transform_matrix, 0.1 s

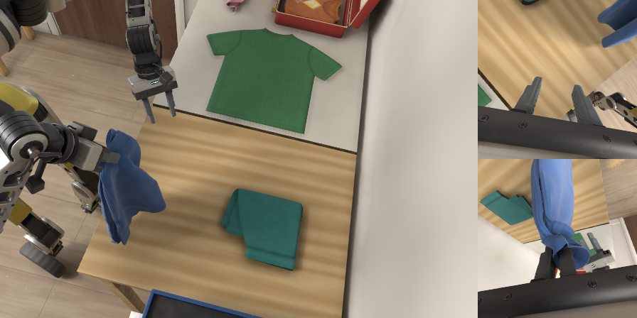R 446 22 1142, 19 50 -85, -98 1 -21, 8. L 391 253 978, 35 -23 -91, -55 -83 0, 49. Base. Camera 823 -217 1836, -19 47 -86, 87 50 8
right matrix: 0.092 -0.978 0.185 0.446 -0.866 0.013 0.500 0.022 -0.491 -0.207 -0.846 1.142; gripper: 0.008
left matrix: 0.754 -0.554 0.353 0.391 -0.502 -0.833 -0.234 0.253 0.423 -0.001 -0.906 0.978; gripper: 0.049
base: 0.000 0.000 0.000

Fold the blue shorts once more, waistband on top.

right matrix: 0.091 -0.978 0.185 0.446 -0.866 0.014 0.500 0.023 -0.492 -0.206 -0.846 1.143; gripper: 0.007
left matrix: 0.754 -0.554 0.353 0.391 -0.502 -0.833 -0.234 0.253 0.424 -0.001 -0.906 0.978
